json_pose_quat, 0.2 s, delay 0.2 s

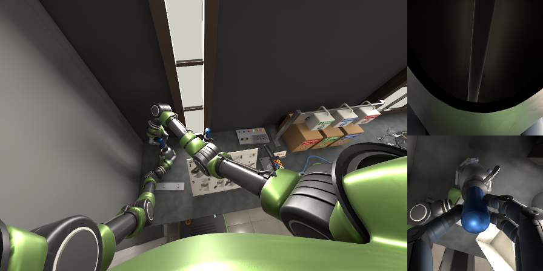R 570 175 256, 0 -1 -100, 51 -86 1, 20, tips 0 -20 143, 12 18 146, -12 16 145. L 605 168 49, 96 -16 -22, -16 -99 0, 37, tips 0 29 143, 12 -26 144, -12 -26 144. Base. Camera 104 -9 974, 54 -10 -84, -17 -99 0
{"right": {"position": [0.570, 0.175, 0.256], "rotation": [0.004, 0.965, 0.262, 0.000], "gripper": 0.020, "thumb": [0.000, -0.020, 0.143], "index": [0.012, 0.018, 0.146], "middle": [-0.012, 0.016, 0.145]}, "left": {"position": [0.605, 0.168, 0.049], "rotation": [0.051, 0.779, -0.065, 0.621], "gripper": 0.037, "thumb": [0.000, 0.029, 0.143], "index": [0.012, -0.026, 0.144], "middle": [-0.012, -0.026, 0.144]}, "base": [0.000, 0.000, 0.000]}

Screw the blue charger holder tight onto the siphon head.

{"right": {"position": [0.570, 0.175, 0.257], "rotation": [0.000, 0.967, -0.256, -0.002], "gripper": 0.001, "thumb": [0.000, -0.002, 0.135], "index": [0.012, -0.001, 0.138], "middle": [-0.012, 0.001, 0.140]}, "left": {"position": [0.603, 0.168, 0.046], "rotation": [0.050, 0.781, -0.065, 0.620], "gripper": 0.023, "thumb": [0.000, 0.005, 0.135], "index": [0.012, -0.015, 0.143], "middle": [-0.012, -0.006, 0.139]}}
